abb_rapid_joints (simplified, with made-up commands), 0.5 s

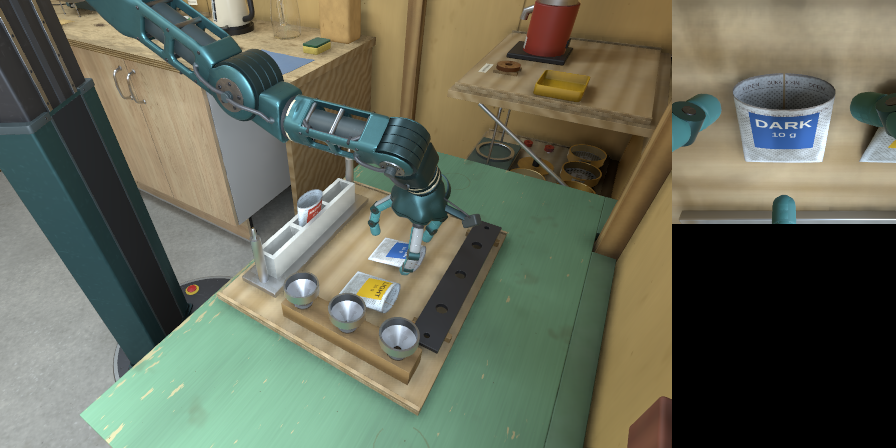R joints 28 56 32 34 -76 122, 602 -210 49, -15 9 -98, -87 -48 9, 96, tips 0 -55 153, 49 28 153, -50 29 153. Torso joints 656. Base. Camera 505 -757 560, -4 76 -64, 100 2 -3
MoveAbsJ [28.1,55.8,32.0,34.0,-75.8,121.8], v10, fine, tool0;
g_MoveTo 96.2;
Set_thumb [0.0,-54.8,152.6];
Set_index [49.4,28.5,152.5];
Set_middle [-49.7,28.7,152.7];
Set_torso [655.8];
Set_base [0.0,0.0,0.0];

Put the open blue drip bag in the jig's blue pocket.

MoveAbsJ [28.2,57.4,25.5,35.0,-71.5,118.7], v60, fine, tool0;
g_MoveTo 88.1;
Set_thumb [0.0,-52.7,152.6];
Set_index [45.4,26.6,152.5];
Set_middle [-45.8,26.8,152.7];
Set_base [-0.1,0.0,0.0];
